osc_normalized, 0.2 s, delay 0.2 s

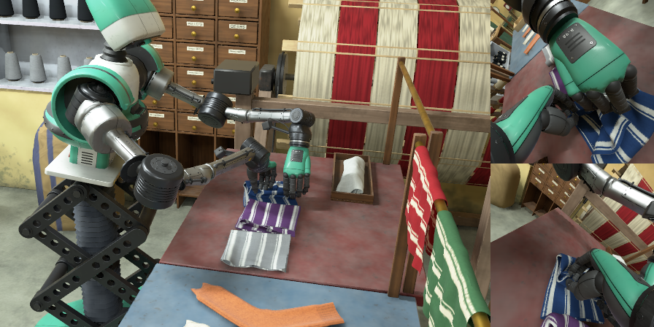R 469 -14 831, 3 17 -98, 14 97 18, 1, tips 16 42 122, 21 57 124, 4 58 124, -12 54 122, -28 56 110. L 569 -28 832, 1 18 -98, 14 97 18, 0, tips 16 -43 122, 21 -57 125, 4 -58 124, -12 -54 122, -28 -55 109. Base. Camera 478 -1451 1513, -3 92 -39, 100 4 3

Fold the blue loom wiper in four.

[0.000, 0.000, 0.000, 0.000, 0.000, 0.000, 1.00, 0.000, 0.000, 0.000, 0.000, 0.000, 0.000, 0.000, 0.000, 0.000, 0.000, 0.000, 0.000, 0.000, 0.000, 0.000, 0.000, 0.000, 0.000, 0.000, 0.000, 0.000, 0.99, 0.000, 0.000, 0.000, -0.002, 0.007, -0.004, 0.005, 0.009, -0.005, 0.000, 0.000, 0.000, 0.000, 0.000, 0.000, 0.000, 0.000, 0.000]
